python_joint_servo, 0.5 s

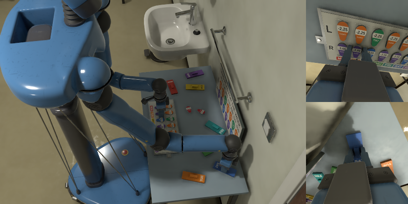R joints 8 30 62 0 -92 27, 608 -293 21, 0 0 -100, -57 -82 0, 26. L joints -28 -10 115 0 -104 28, 336 78 21, 0 0 -100, 0 -100 0, 34. Torso joints 659. Base. Camera 243 -975 1440, 3 62 -78, 99 -10 -4
right.servo_j([0.144, 0.530, 1.081, -0.003, -1.611, 0.464])
right.gripper.move(0.026)
left.servo_j([-0.492, -0.178, 2.005, 0.002, -1.823, 0.490])
left.gripper.move(0.034)
torso.move(0.659)
base.move(0.000, 0.000, 0.000)

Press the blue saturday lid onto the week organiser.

right.servo_j([0.144, 0.529, 1.082, -0.003, -1.612, 0.464])
right.gripper.move(0.008)
